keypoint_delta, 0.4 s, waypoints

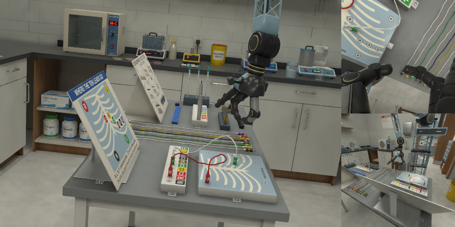R 283 363 1473, -16 99 4, -38 -10 92, 24, tips 0 -24 158, 30 125 157, 0 23 160, -30 124 157. Camera 1298, 2 24 97, 100 -9 0

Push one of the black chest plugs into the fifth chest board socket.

R537577552525504513542500527t500500500i500500500m500500500
